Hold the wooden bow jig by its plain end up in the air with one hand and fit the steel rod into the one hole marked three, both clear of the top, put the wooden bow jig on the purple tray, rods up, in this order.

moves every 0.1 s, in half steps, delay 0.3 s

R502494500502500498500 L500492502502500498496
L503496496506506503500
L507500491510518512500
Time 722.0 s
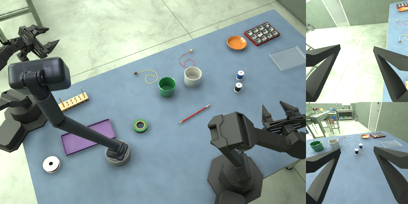C557 R606724388486528595599499514066 L391710473555537575567535435066

L515512480520536525500
L523522467529554537500
L531526458538568544500
L536528451541580547500
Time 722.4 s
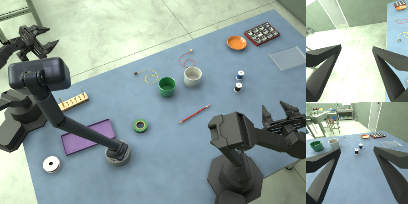C557 R606724388486528595599499515066 L392710472559536573558543431062

L538534449543584551500
L538538449545588553500
L536540449546588556500
L536536449548590558500
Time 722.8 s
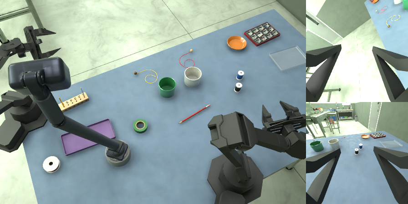C557 R606724388486528595599499515066 L397714465574540554512571431062

L534532449548590560500
L534532449550590560500
L534532449552592560500
L532532450552592560500
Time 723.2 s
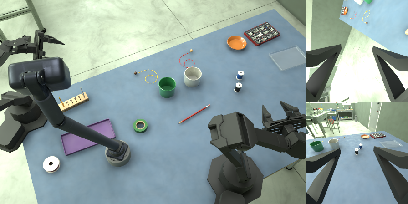C557 R606724388486528595599499515066 L402721457579554529459581458062

L532530452552592560500
L533530454554592561500
L535530457556594559500
L535530457556594559500
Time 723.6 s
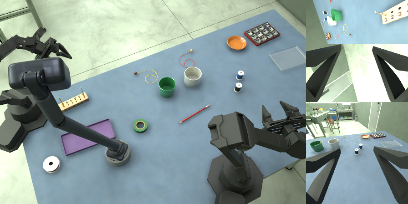C557 R606724388486528595599499515066 L406728448566575509425566507062

L535532459554592557500
L534534461550588554500
L529542466544572545500
L524556475531552533500
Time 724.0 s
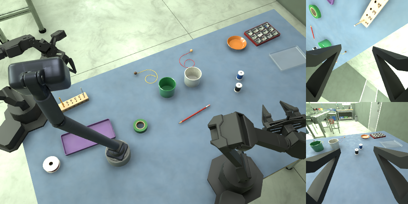C557 R606724388486528595599499515066 L410734441541591505426530560062

L518562487521532519500
L513560494511518510500
L507548497
L502530498
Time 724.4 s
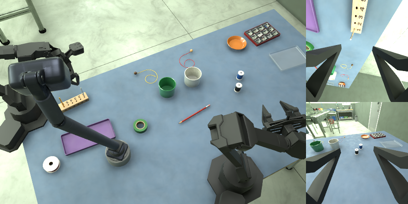C557 R606724388486528595599499515066 L414742436524596513446502584062

hold
hold
hold
hold
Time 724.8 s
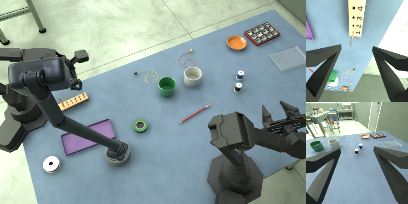C557 R606724388486528595599499515066 L414748436523596514449500586062

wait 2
L502516498
L502532498502502498500
L507558495
L509576493504504499496
L510588489
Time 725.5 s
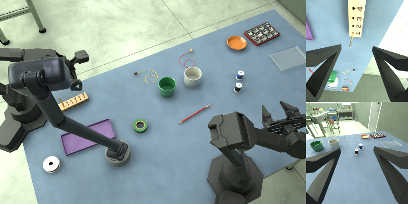C557 R606724388486528595599499515066 L414749436523596514449500586062

L510590489502504498500
L506582489502504498500
L503568492
L501550494
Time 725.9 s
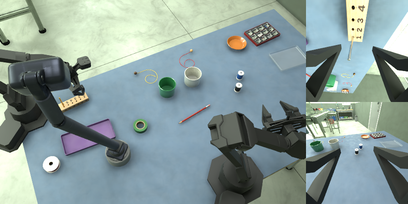C557 R606724388486528595599499515066 L415760435523596515450498587061

L501534496
L500520498
hold
hold
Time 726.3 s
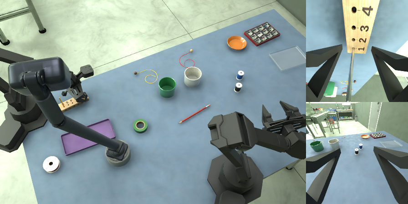C557 R606724388486528595599499515066 L416770434524596516451498587058

hold
hold
hold
hold
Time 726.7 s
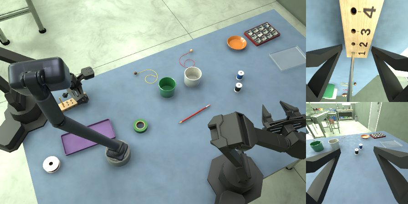C557 R606724388486528595599499515066 L416771434524596516451498587058

L500502498500500500460
L500502500500500500460
L500502500500500500460
L500502500500500500460
L500502500500500500490
L500502500500500500490
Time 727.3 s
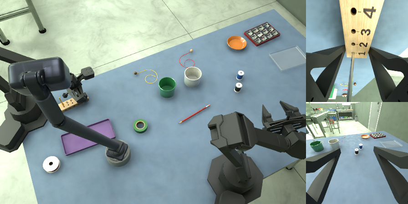C557 R606724388486528595599499515066 L416772434524596516451498587039

L500502500500500500490
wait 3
L498502500
L496502499500500502500
L500490500500500500500
L510464501501500494500
L523454506
L545454511501500494500
L568464516501498496500
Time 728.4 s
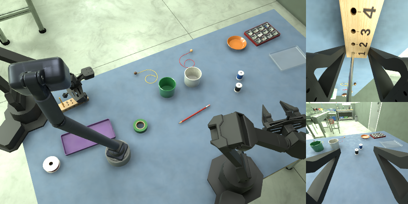C557 R606724388486528595599499515066 L416772434524596516451498587039

L592476522
L608488524
L617492528
L623492527
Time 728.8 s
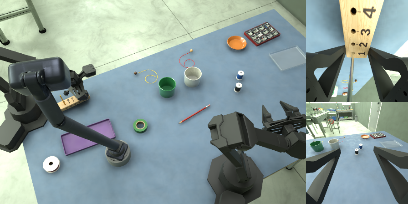C557 R606724388486528595599499515066 L421767435524596516451498587039

L623494527
L625494527
L625494527
L623494527
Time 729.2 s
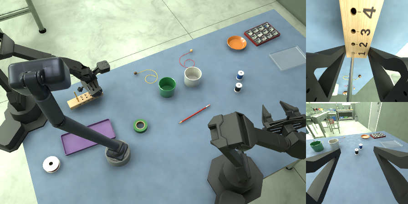C557 R606724388486528595599499515066 L438766439524596516451498587039

L621494526
L612498525
L596504521
L568514516
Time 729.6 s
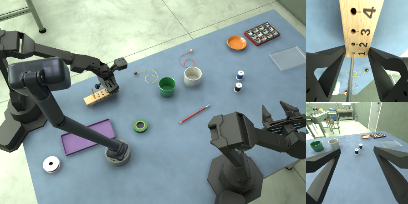C557 R606724388486528595599499515066 L456767443523596516451498587039

L541522510502500498500
L519524507
L514516504
L512506502
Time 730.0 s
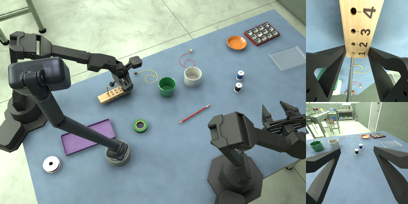C557 R606724388486528595599499515066 L468769445523596516451498587039

L508504501
hold
hold
L508480501501500494500
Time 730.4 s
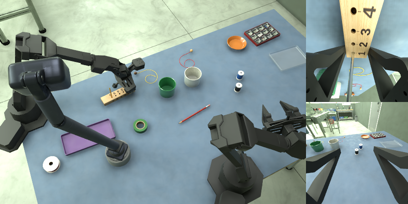C557 R606724388486528595599499515066 L470772446523596516451497587039

hold
hold
hold
hold
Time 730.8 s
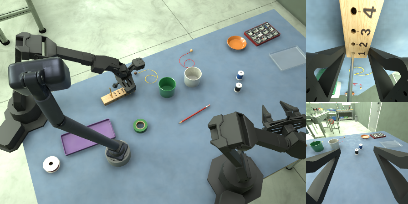C557 R606724388486528595599499515066 L470772446524596516451497587039

hold
hold
hold
L508480501501500494523
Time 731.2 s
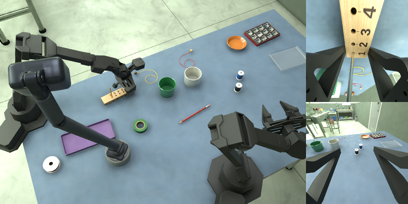C557 R606724388486528595599499515066 L470772446524596516451497587039

L506488501501500496500
L504498501500500498500
L504504501
L504504499500500500500
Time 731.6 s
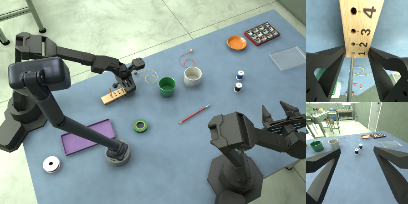C557 R606724388486528595599499515066 L470772446524596516451497587045

hold
hold
L508480501501500496500
L512458502501500492500
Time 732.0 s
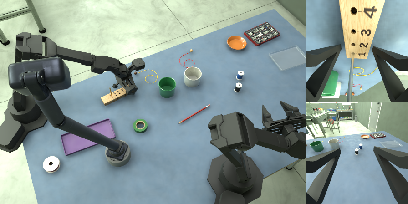C557 R606724388486528595599499515066 L470773446523596516451497587062

L514434502501500490500
L516412498
L511394496504502486500
L498386490505502483500
L477398476508502477500
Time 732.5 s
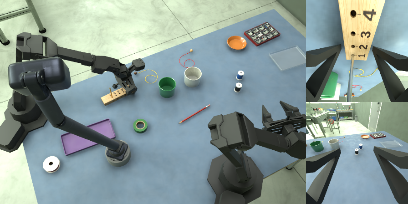C557 R606724388486528595599499515066 L469772446522596516451497587062

L453418463512502472500
L435440450516502464500
L422454442516504460500
L414464438516506458500
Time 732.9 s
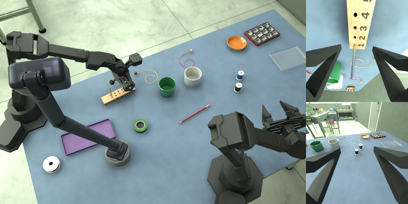C557 R606724388486528595599499515066 L466761443528594519450497587062

L413470436514506460500
L424474442514508464500
L440476453510508471500
L460478468507508479500
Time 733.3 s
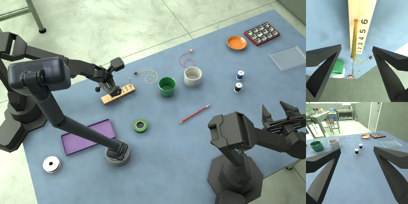C557 R606724388486528595599499515066 L453759435543586526449499586062

L481480481
L494480489503506490500
hold
hold
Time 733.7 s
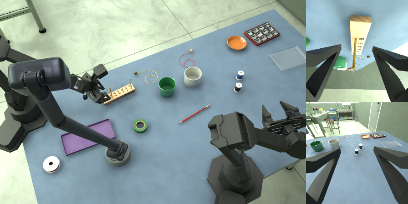C557 R606724388486528595599499515066 L444759429552580529451500587062

hold
hold
hold
hold
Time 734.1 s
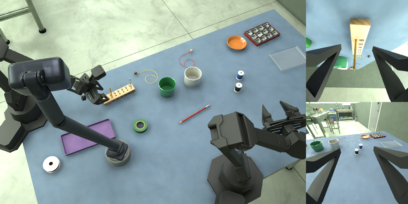C557 R606724388486528595599499515066 L444759429553580529452500588062

L498506500498500498500
L495530503497500504496
L493552505497500506500
L491566505499500508500
L493560503499500506500
L496550501
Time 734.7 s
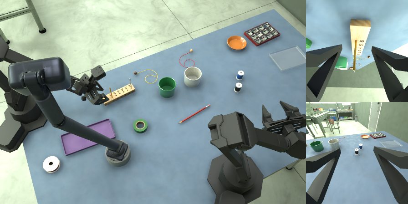C557 R606724388486528595599499515066 L444762429552580528452500588058

L498536502499504504500
L498528500
hold
hold
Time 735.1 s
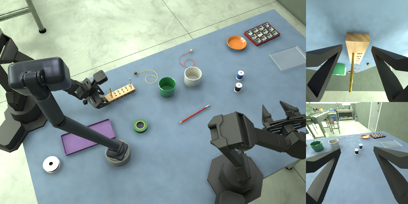C557 R606724388486528595599499515066 L443770429550582528451500587058

hold
hold
hold
hold
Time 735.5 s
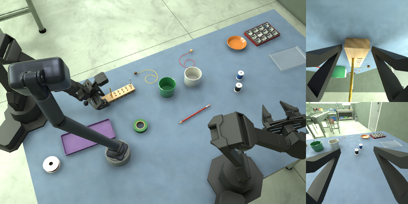C557 R606724388486528595599499515066 L443772429550582528452499588058

hold
R489494504499496496474 L498502500500500500460
R472494510495490493500 L498502500500500500460
R438490519490480488500 L498502500500500500460
R409488527485470481500 L498502500500500500460
R386486531479462479500 L498502500500500500460
R371486535477458476500
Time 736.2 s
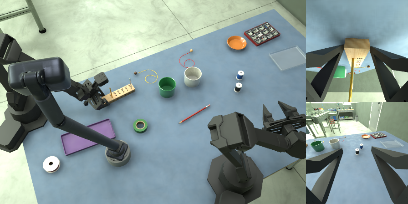C557 R604724389484529594598499517048 L443772429550582528452499588043

R365484536476454474500 L498500500
R363480538476454470500 L498494500
R365476538478452470500 L498480502
R365472538480452471500 L500460502
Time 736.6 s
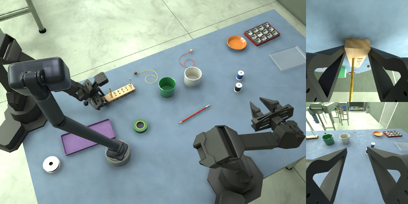C557 R587723394469542585593495536040 L443772429550582528452499588039

R363470538482450471500 L510432503503502496500
R361468540484450473500 L523404506503506490500
R359472539482448475500 L544390503502518488500
R359474539481448477500 L557392500500528488500
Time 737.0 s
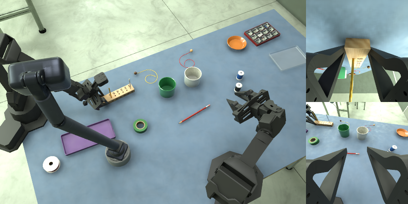C557 R566721400457559569581492558040 L441771429547584528454497589039

R359474539479450477500 L567402498500536490500
R361476540479452477500 L573414497498540490500
R363476538479452477500 L579422498498544490500
R367480538479454477500 L581432500497544491500
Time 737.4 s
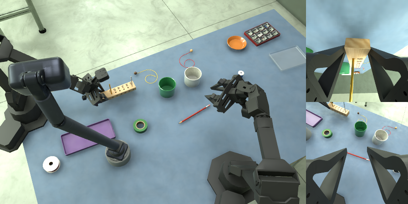C557 R545718405449571548561491578040 L446760429550583523465495594039

R377488538481458479500 L583448500497544493500
R386500531482464483500 L583466498498544498500
R409514525488474488500 L585474499498544498500
R431526518 L583478498496542497500
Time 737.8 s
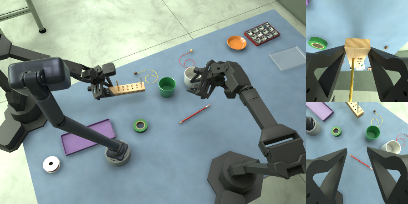C557 R525716411449582526539495592040 L456751429556582510491494599039

R454528513 L573482499496536497500
R470522512 L557484500496526497500
R482510509 L540484502
L526484502499506496500
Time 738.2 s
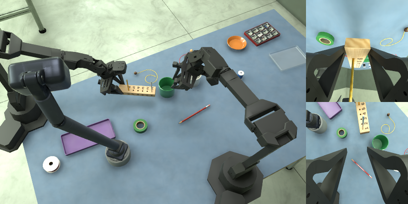C557 R511719414453587513526500596040 L467749428556583495517494598039

hold
L512484502
hold
hold
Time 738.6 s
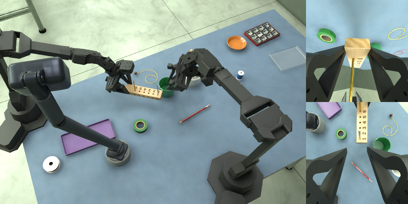C557 R509722415453587513526500597040 L472749428554583489526495596039

hold
hold
hold
R483510506502504502486
